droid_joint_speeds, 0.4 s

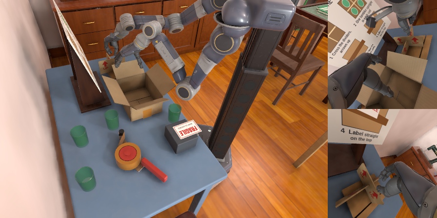R joints 12 53 -56 64 11 -78 56, 647 -112 146, -1 -2 -100, 95 -32 0, 19, tips 15 30 124, 23 64 126, 6 64 125, -10 40 66, -21 39 59. L joints -17 24 -8 107 -12 -96 20, 489 68 208, 0 0 -100, -100 0 0, 96, tips 15 12 123, 21 -106 124, 4 -106 125, -13 -107 122, -28 -104 102. Torso joints 628. Base. Camera 223 934 825, 6 -69 -72, -99 -15 7

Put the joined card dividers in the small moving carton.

[0.21, 0.01, -0.05, 0.02, 0.41, 0.37, -0.78, 0.80, 0.000, 0.000, 0.000, 0.000, 0.000, 0.000, 0.000, 0.000, 0.000, 0.000, 0.000, 0.000, 0.000, 0.000, 0.000, 0.00, 0.00, 0.00, 0.00, 0.00, 0.01, 0.00, 0.00, 0.000, 0.000, 0.000, 0.000, 0.000, 0.000, 0.000, 0.000, 0.000, 0.000, 0.000, 0.000, 0.000, 0.000, 0.000, 0.002, 0.000, 0.000, 0.000]
